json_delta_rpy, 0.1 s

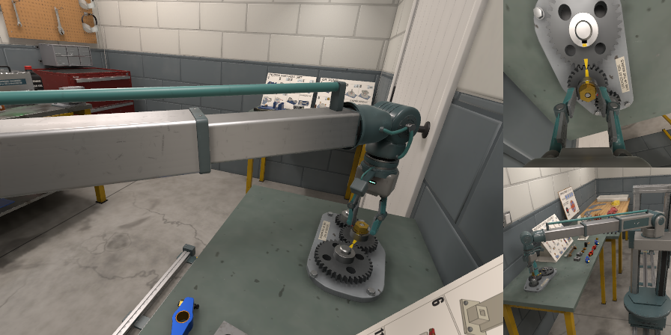R 621 -728 73, 0 0 -100, 37 93 0, 38. Base. Camera 71 -628 399, 88 27 -39, 32 -94 7

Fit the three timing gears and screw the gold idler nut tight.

{"arm": {"rotation": {"roll": 0.0, "pitch": 0.0, "yaw": 5.0}}}
